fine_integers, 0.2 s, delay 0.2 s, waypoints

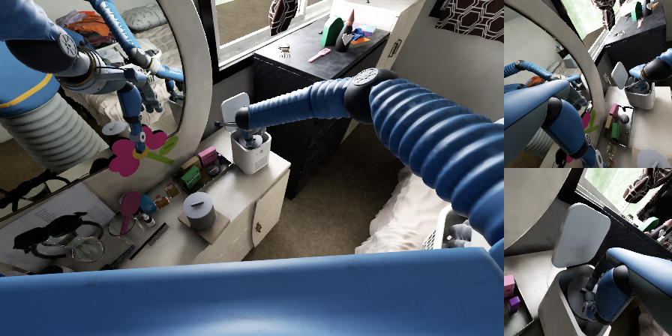R 878 -49 963, 10 -3 -99, 95 -31 10, 0, tips 29 59 175, 34 89 179, 11 72 101, -19 68 90. L 629 285 1278, 0 0 -100, -100 0 0, 154, tips 26 17 196, 37 -167 198, 7 -168 200, -22 -169 194. Camera 100 -3 1697, 63 -4 -78, -6 -100 0
87836,-4894,96267,24738,17930,930,0,2943,5851,17544,3361,8906,17851,1112,7196,10117,-1851,6777,9023,62911,28493,127837,22202,-22197,-14,15360,2642,1728,19639,3711,-16705,19850,708,-16767,19956,-2208,-16856,19366

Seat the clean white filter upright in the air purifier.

87778,-4863,96212,24686,17919,945,518,2938,5200,17575,3267,9590,17798,1112,7083,11035,-1851,6477,9941,62888,28519,127833,22206,-22204,-17,15360,2642,1728,19639,3711,-16705,19850,708,-16767,19956,-2209,-16856,19366
